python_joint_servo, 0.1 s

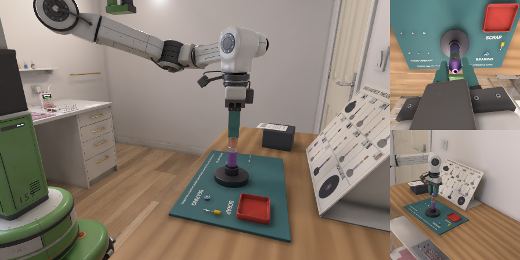R joints -42 69 78 78 -67 -96 -42, 875 6 156, 0 0 -100, 17 -99 0, 30. Torso joints 481. Base. Camera 965 -584 340, -31 90 -29, 95 32 0
arm.servo_j([-0.739, 1.206, 1.364, 1.365, -1.170, -1.682, -0.737])
arm.gripper.move(0.030)
torso.move(0.481)
base.move(0.000, 0.000, 0.000)

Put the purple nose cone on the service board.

arm.servo_j([-0.740, 1.205, 1.364, 1.366, -1.170, -1.682, -0.735])
arm.gripper.move(0.001)
